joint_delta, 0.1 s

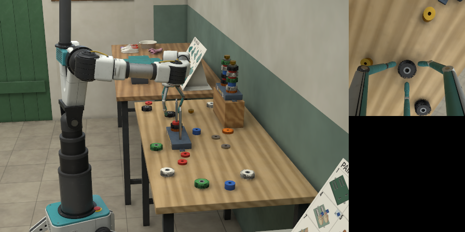R joints 86 15 -88 78 -98 88 85, 551 62 27, 0 0 -100, -93 37 0, 73, tips 0 -42 200, 37 21 200, -38 22 200. Torso joints 303. Base. Camera -484 -2219 917, 40 85 -34, 91 -42 0

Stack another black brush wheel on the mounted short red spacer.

R493501496500494493500493t500502500i498499500m502499500 B500500500
